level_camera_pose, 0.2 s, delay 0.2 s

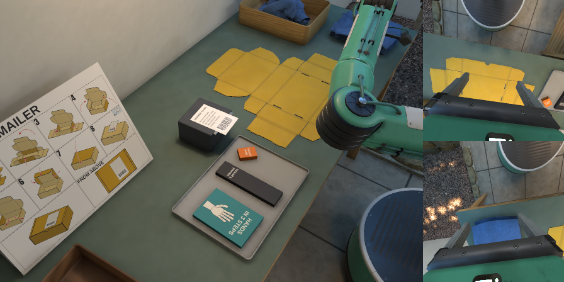R 751 701 1238, 0 100 0, -57 0 -82, 110. L 410 677 874, 0 100 0, -57 0 -82, 110. Base. Camera 838, 1 74 67, 100 -1 0
R688675560500600500443500418110 L602669469500600500443500418110 B500500500

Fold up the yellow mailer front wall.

R686676558500600500440500420104 L600671471502600499443500418101
